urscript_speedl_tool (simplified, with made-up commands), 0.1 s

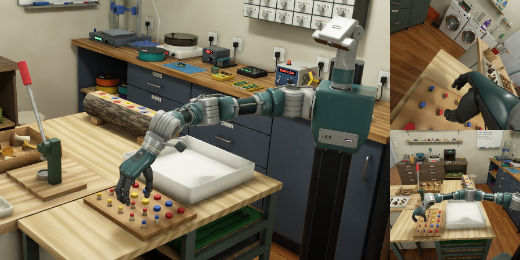R -125 715 1371, 1 100 2, -77 1 -63, 55, tips 15 11 124, 24 79 126, 6 83 125, -10 40 66, -22 39 60. Base. Camera 800, 2 34 94, 100 -6 0

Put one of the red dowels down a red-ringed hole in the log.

speedl(in_tool([0.016, 0.034, 0.071, 0.00, -0.02, 0.04]), a=5)
rq_move(160)
set_thumb([0.000, 0.024, 0.001])
set_index([0.000, -0.034, 0.000])
set_middle([0.000, -0.037, 0.000])
set_ring([0.000, 0.000, 0.000])
set_little([0.000, 0.000, 0.000])
set_base([0.000, 0.000, 0.00])
